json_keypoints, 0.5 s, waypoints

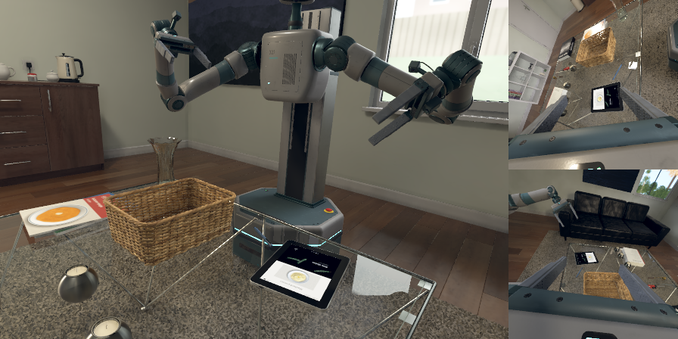R 578 -50 526, 16 87 -46, 99 -15 5, 128. L 456 560 366, 59 -51 -63, -80 -30 -52, 128. Camera 1251 831 462, -73 -62 -27, -66 75 5
{"right": {"points": [558.7, -155.2, 581.2, 504.5, -39.2, 522.2, 650.6, -61.6, 529.5]}, "left": {"points": [384.9, 620.3, 441.0, 396.7, 537.4, 327.6, 515.4, 581.9, 404.0]}}

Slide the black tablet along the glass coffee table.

{"right": {"points": [558.8, -155.4, 581.2, 504.6, -39.3, 522.4, 650.7, -61.7, 529.6]}, "left": {"points": [446.1, 578.6, 379.6, 454.2, 559.0, 240.2, 564.8, 520.4, 330.7]}}
